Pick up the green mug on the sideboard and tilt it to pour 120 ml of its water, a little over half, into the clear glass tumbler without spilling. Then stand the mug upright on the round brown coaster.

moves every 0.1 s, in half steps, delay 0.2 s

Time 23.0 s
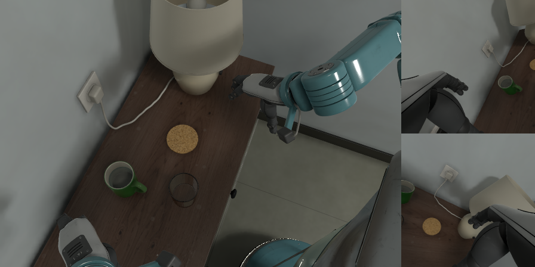C565 R531656336500600500430500572096t515488623i521606624m504606625e605622363 L463641262500600500570500428096t515512623i521394624m504394625e478636186

hold
R496502500500502502500
R490508497498502504500
R479518494497506508500
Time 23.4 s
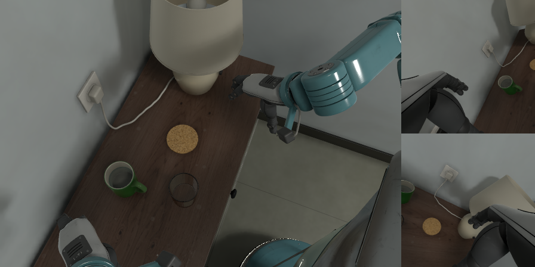C565 R530657336500600500431500572096t515488623i521606624m504606625e605622363 L463641262500600500570500428096t515512623i521394624m504394625e478636186

R465528492495510511500
R451538488492514515500
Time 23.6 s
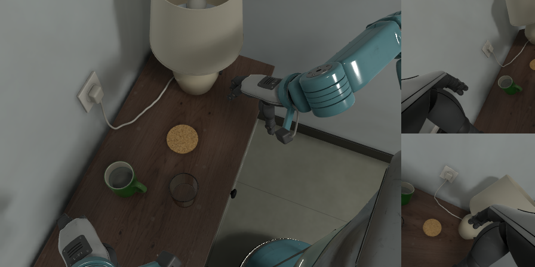C565 R528658335497600499432499573096t515488623i521606624m504606625e603622363 L463641262500600500570500428096t515512623i521394624m504394625e478636186

R439546487490516521500
R433552484487518523500
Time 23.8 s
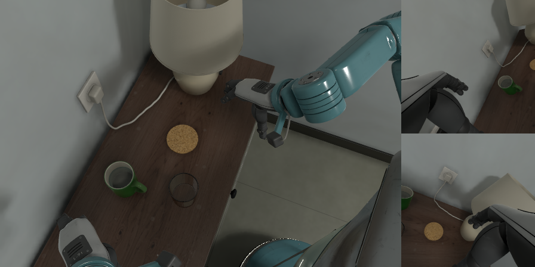C565 R523662334492600496435498576096t515488623i521606624m504606625e600624363 L463641262500600500570500428096t515512623i521394624m504394625e478636186

R432554482487520523500
R434556482489520523500
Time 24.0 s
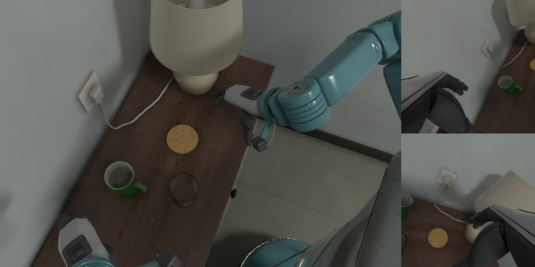C565 R516667333484598493441496581096t515488623i521606624m504606625e595628362 L463641262500600500570500428096t515512623i521394624m504394625e478636186

R434554482489520525500
R434554482489520525500
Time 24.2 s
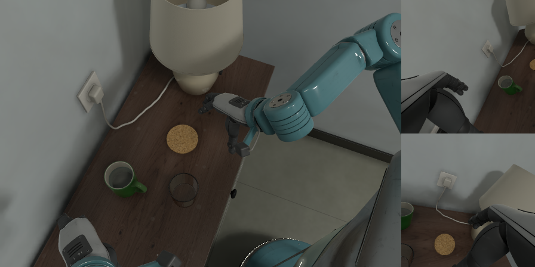C565 R509673331475596490447495585096t515488623i521606624m504606625e590631361 L463641262500600500570500428096t515512623i521394624m504394625e478636186

R432554482489518525500
R434556482489518525500
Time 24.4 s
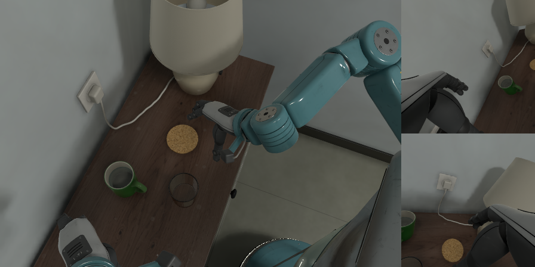C565 R501678329466593489454494589096t515488623i521606624m504606625e585635359 L463641262500600500570500428096t515512623i521394624m504394625e478636186

R434556482487518525500
R436556483487520525500
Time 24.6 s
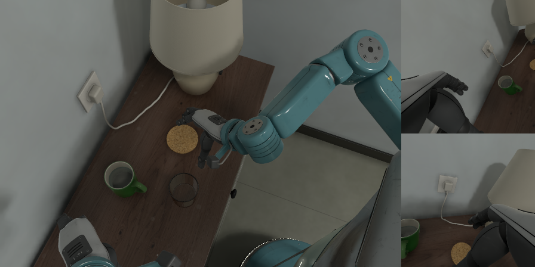C565 R494684327458590487461494592096t515488623i521606624m504606625e580640357 L463641262500600500570500428096t515512623i521394624m504394625e478636186

R436556483489520525500
R436554481491518525500
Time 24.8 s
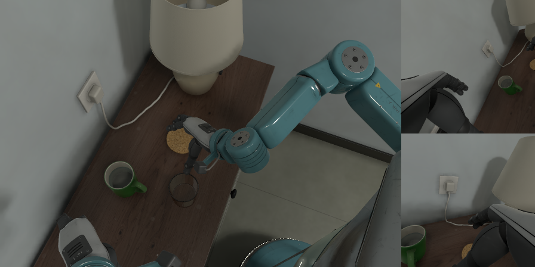C565 R487690325449585486468496594096t515488623i521606624m504606625e575646354 L463641262500600500570500428096t515512623i521394624m504394625e478636186

R438552481491518525500e462570463
R447546486492516521500e470570466
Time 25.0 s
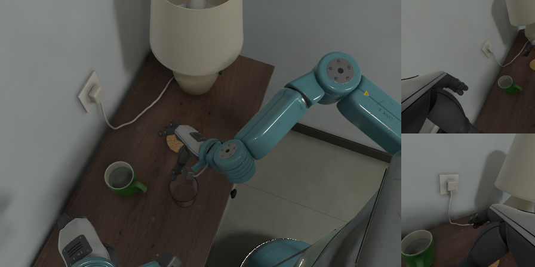C565 R480695323441580487474496597096t515488623i521606624m504606625e570651350 L463641262500600500570500428096t515512623i521394624m504394625e478636186

R457538489492512517500e475554469
R469526492494510513500
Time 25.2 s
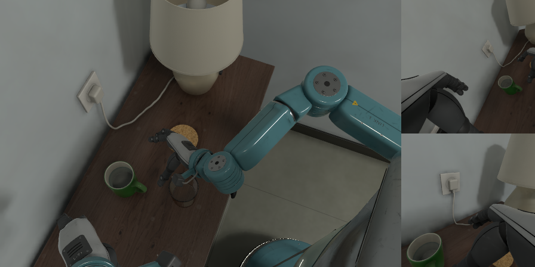C565 R473700321434575488480498598096t515488623i521606624m504606625e567659346 L463641262500600500570500428096t515512623i521394624m504394625e478636186

R481518494497506508500
R490510497498502504500
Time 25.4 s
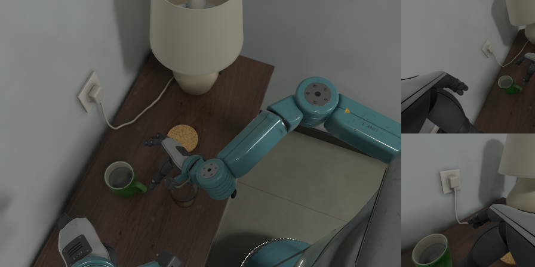C565 R470703320430571489484499599096t515488623i521606624m504606625e565662344 L463641262500600500570500428096t515512623i521394624m504394625e478636186

hold
hold
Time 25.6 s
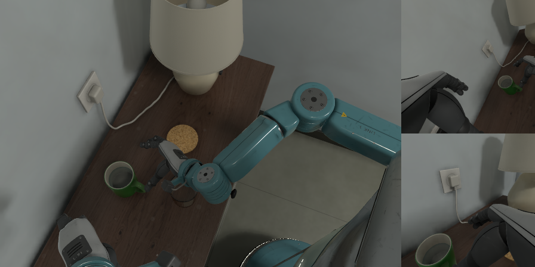C565 R468704320429570489485500599096t515488623i521606624m504606625e564663342 L463641262500600500570500428096t515512623i521394624m504394625e478636186

R500500500
R492506499
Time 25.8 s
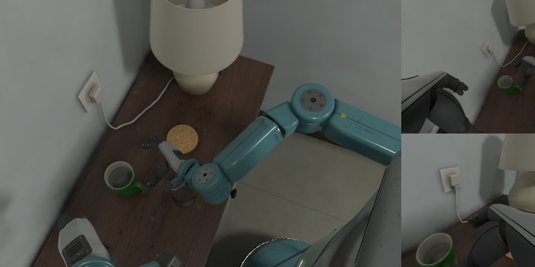C565 R468704320429570489485500599096t515488623i521606624m504606625e564664343 L463641262500600500570500428096t515512623i521394624m504394625e478636186

R480516498e492524483
R464532496e486542468
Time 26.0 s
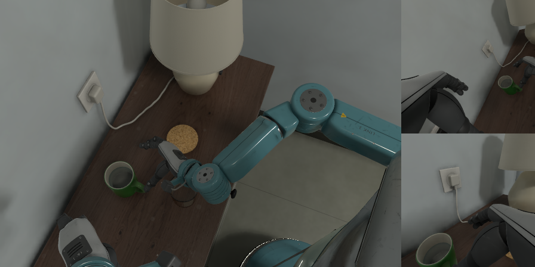C565 R468705320429570489485500599096t515488623i521606624m504606625e564664342 L463641262500600500570500428096t515512623i521394624m504394625e478636186

R452544495
R450548494
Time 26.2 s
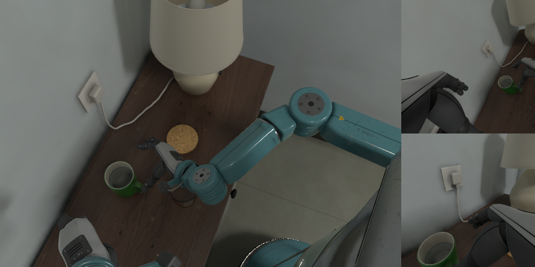C565 R464708320429570489485500599096t515488623i521606624m504606625e562668339 L463641262500600500570500428096t515512623i521394624m504394625e478636186

R456544495
R464534494
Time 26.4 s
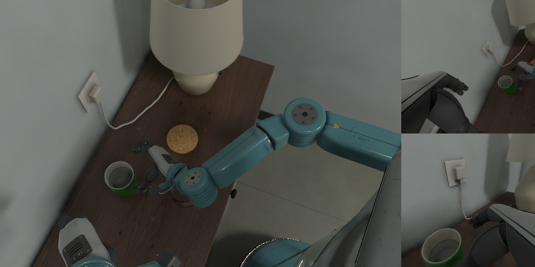C565 R459713319429570489485500599096t515488623i521606624m504606625e560671333 L463641262500600500570500428096t515512623i521394624m504394625e478636186

R472528497
R480518498
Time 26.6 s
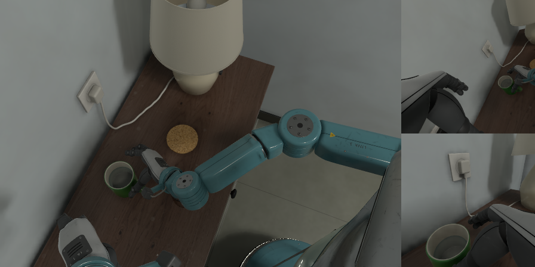C565 R455717318429570489485500599096t515488623i521606624m504606625e558673328 L463641262500600500570500428096t515512623i521394624m504394625e478636186

R488512499
hold
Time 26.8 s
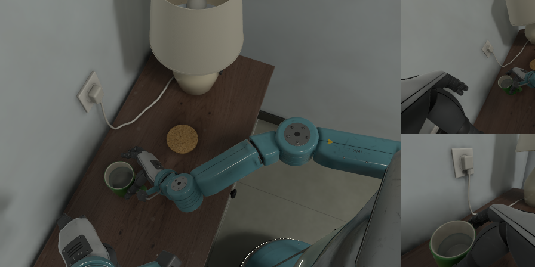C565 R453719318429570489485500599096t515488623i521606624m504606625e557675325 L463641262500600500570500428096t515512623i521394624m504394625e478636186

hold
hold
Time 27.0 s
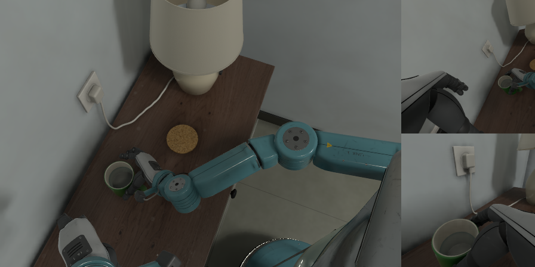C565 R452720318429570489485500599096t515488623i521606624m504606625e557675324 L463641262500600500570500428096t515512623i521394624m504394625e478636186

Rt500505501i500495501m500495500
hold
Rt500504501i500495501m500495500
Rt500506500i500494500m500495500
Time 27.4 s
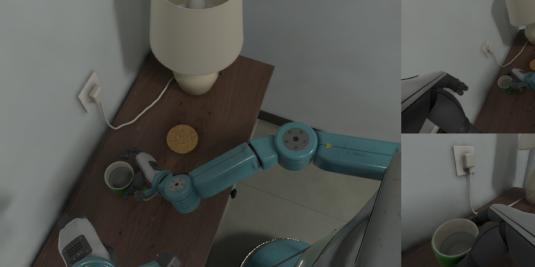C565 R452719318429570489485500599096t515490624i521603625m504604625e557675324 L463641262500600500570500428096t515512623i521394624m504394625e478636186

Rt500506500m500495500
Ri500496500m500495500
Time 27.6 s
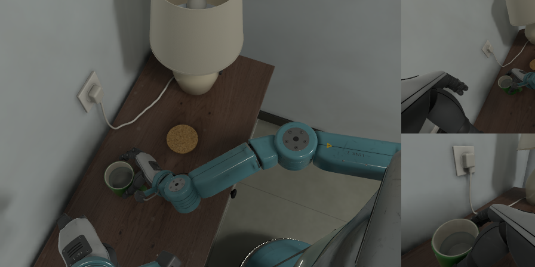C565 R452719318429570489485500599093t515493624i521600625m504601625e557675324 L463641262500600500570500428096t515512623i521394624m504394625e478636186

Rt500499500i500495500m500495500
Rt500498500i500495500m500495500
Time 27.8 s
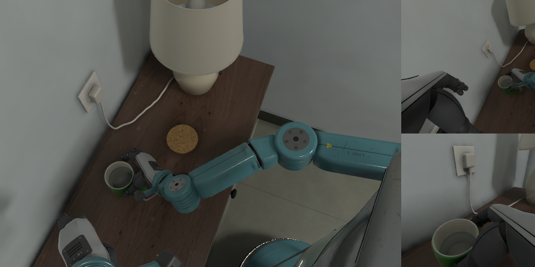C565 R452719318429570489485500599084t515497624i521596625m504598625e557675324 L463641262500600500570500428096t515512623i521394624m504394625e478636186

Rm500495500
Ri500495500m500495500
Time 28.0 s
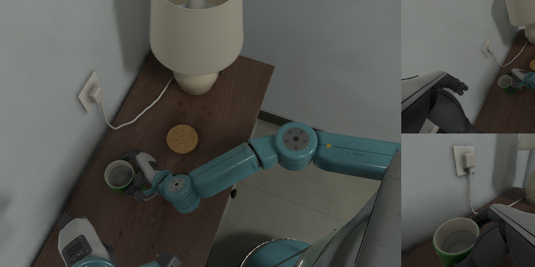C565 R452719318429570489485500599082t515497624i521593625m504595625e557675324 L463641262500600500570500428096t515512623i521394624m504394625e478636186

Ri500495500m500495500
Ri500495500m500495500
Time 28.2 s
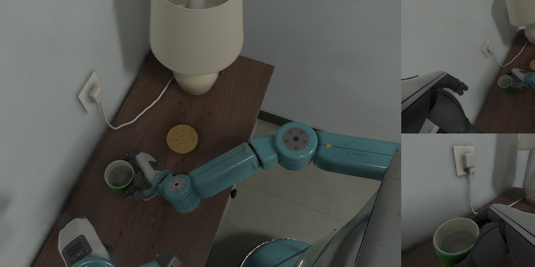C565 R452719318429570489485500599080t515496624i521591625m504592625e557675324 L463641262500600500570500428096t515512623i521394624m504394625e478636186

Ri500501500m500495500
Ri500502500m500495500
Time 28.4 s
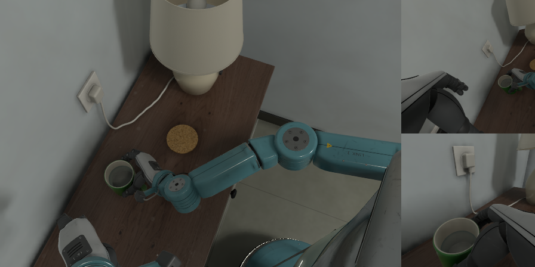C565 R452719318429570489485500599077t515496624i521588625m504589625e557675324 L463641262500600500570500428096t515512623i521394624m504394625e478636186

Rm500495500
Rm500499500
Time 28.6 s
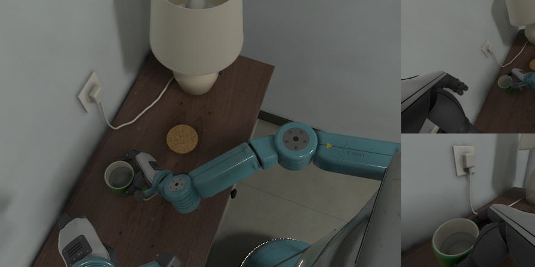C565 R452719318429570489485500599076t515496624i521588625m504586625e557675324 L463641262500600500570500428096t515512623i521394624m504394625e478636186

Rt500513501i500493500m500497499
Rt501525501i500485499m500494499
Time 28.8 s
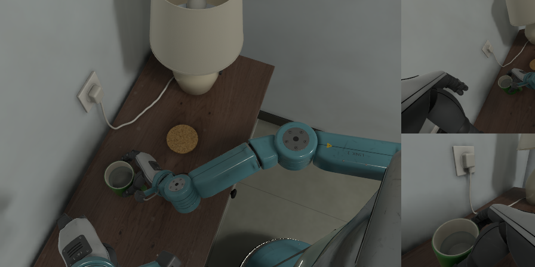C565 R452719318429570489485500599076t515495624i521589625m504584625e557675324 L463641262500600500570500428096t515512623i521394624m504394625e478636186

Rt501534499i500480498m500490498
Rm500489498
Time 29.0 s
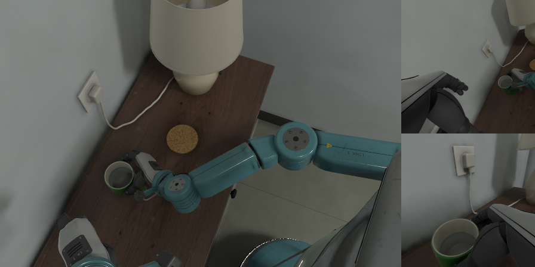C565 R452719318429570489485500599072t515498624i521586625m504585625e557675324 L463641262500600500570500428096t515512623i521394624m504394625e478636186

Rt501532498i499480498m500487498
Ri499479498
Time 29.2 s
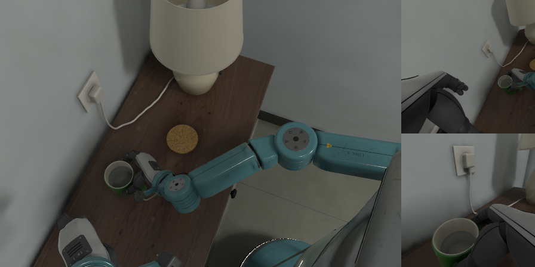C565 R452720318429570489485500599070t515500625i521586625m504584625e557675324 L463641262500600500570500428096t515512623i521394624m504394625e478636186

hold
hold
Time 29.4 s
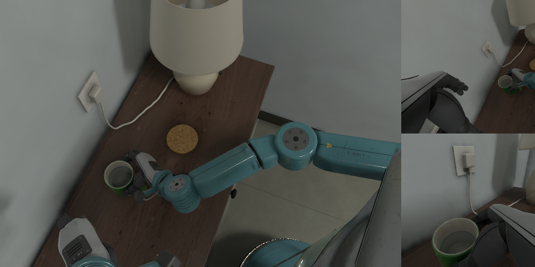C565 R452720318429570489485500599069t515500625i521585625m504584625e557675324 L463641262500600500570500428096t515512623i521394624m504394625e478636186

R500494500
R500484500
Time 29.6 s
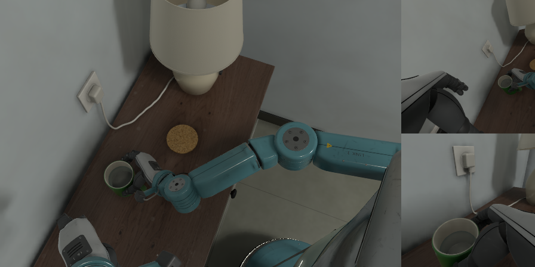C565 R452719318429570489485500599069t515500625i521585625m504583625e557675324 L463641262500600500570500428096t515512623i521394624m504394625e478636186

R500466500
R504448496
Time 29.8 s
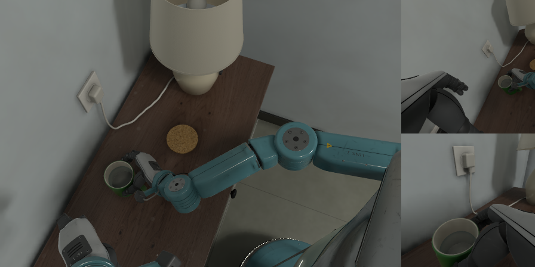C565 R452719318429570489485500599069t514500624i521585625m504583625e557675324 L463641262500600500570500428096t515512623i521394624m504394625e478636186

R517430490500498502500t504532499i500480498
R530422481500496500500
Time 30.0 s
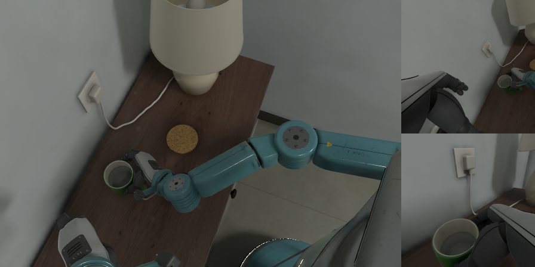C565 R452715318429570489485500599069t513500624i521585625m504584625e557672325 L462641262500600500570500428096t515512623i521394624m504394625e478636186

R542420471498494500500
R553422462496494498500
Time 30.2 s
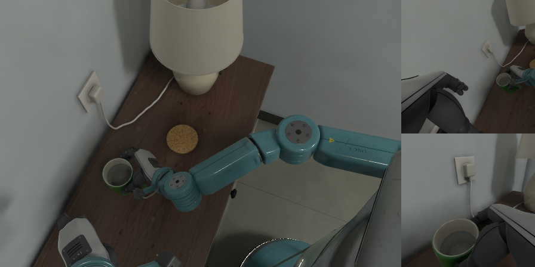C565 R454708317429569488484500599069t513500624i521585625m504583625e558668330 L462641262500600500570500428096t515512623i521394624m504394625e478636186

R561426457493498493500
R566432455489500489500t505533498e512448521
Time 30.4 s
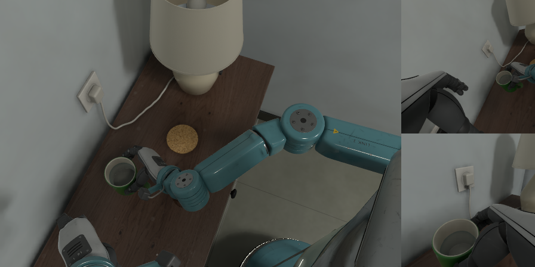C565 R459700313430570486482501598069t513500624i521585626m504583625e559663334 L463641262500600500570500428096t515512623i521394624m504394625e478636186

R571446456485502486500e512448519
R579458457483502486500e514446520
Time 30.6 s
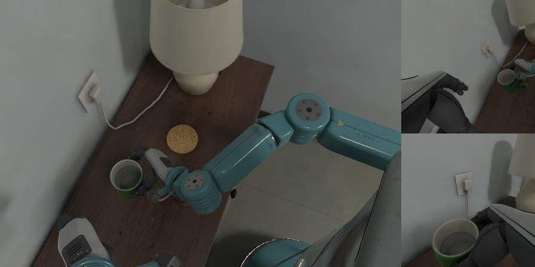C565 R466693309432571484482504598069t514500625i521585626m504583625e561658336 L463641262500600500570500428096t515512623i521394624m504394625e478636186

R585476463480504484500e518442520
R588488470480504482500e522448523
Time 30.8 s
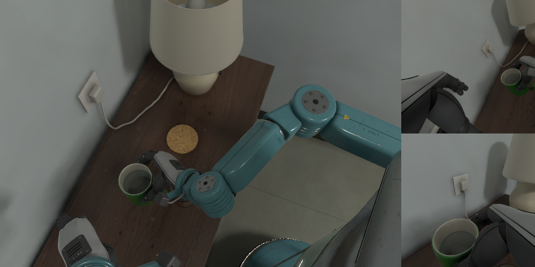C565 R473688304435574481483510598069t515500625i521585626m504583625e562653338 L463641262500600500570500428096t515512623i521394624m504394625e478636186

R587502478478504479500e527458529
R584514487478502481500e528478535
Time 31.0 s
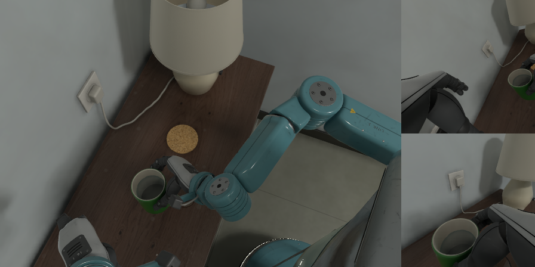C565 R482686300439576477485518597069t515500625i521585626m504583625e564647341 L463641262500600500570500428096t515512623i521394624m504394625e478636186

R571522498480502482500e526500537
R558528505482502484500e524514537
